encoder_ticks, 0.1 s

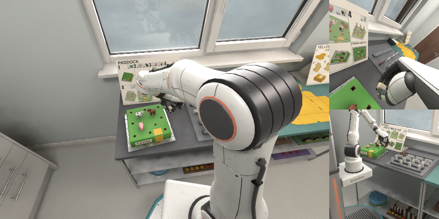R joints -38 15 110 -64 72 94, 551 209 135, 2 1 -100, 62 -78 0, 19, tips 21 45 176, 34 84 178, 9 86 178, -14 61 80, -31 59 72. Torso joints 501. Base. Camera 18 169 744, 64 9 -76, 14 -99 0
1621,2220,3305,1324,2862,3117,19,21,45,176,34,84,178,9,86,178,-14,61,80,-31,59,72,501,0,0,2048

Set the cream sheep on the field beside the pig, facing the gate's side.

1563,2243,3266,1339,2990,3158,4,22,55,174,33,78,176,9,81,176,-14,61,79,-30,59,72,501,0,0,2048
